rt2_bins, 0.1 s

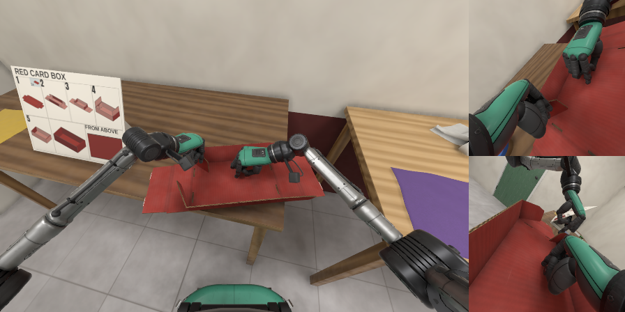R 480 -14 812, 2 39 -92, 5 92 39, 0, tips 21 44 80, 17 51 125, 6 43 75, -10 40 66, -23 39 60. L 502 113 865, 12 -9 -99, -84 52 -15, 0, tips 21 -44 80, 17 -48 125, 6 -43 74, -10 -40 66, -22 -39 60. Base. Head 0 42. Camera 130 -1 1306, 66 0 -75, 0 -100 0

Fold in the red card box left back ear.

0 128 128 128 128 128 128 255 128 128 128 128 128 128 128 128 128 128 128 128 128 128 128 127 136 130 128 128 128 255 128 128 128 128 128 128 128 128 128 128 128 128 128 128 128 128 128 128 128 128
